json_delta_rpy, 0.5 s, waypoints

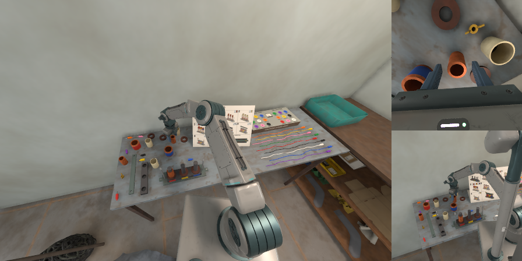R 576 386 59, 0 0 -100, 90 -44 0, 59. Base. Head 6 49. Camera 2 158 810, 66 7 -75, 10 -99 0

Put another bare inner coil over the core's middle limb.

{"arm": {"position": {"x": 0.1, "y": -0.2, "z": -8.4}, "rotation": {"roll": 0.1, "pitch": -0.2, "yaw": 0.0}}, "head": {"pan": 0.2, "tilt": 0.0}}
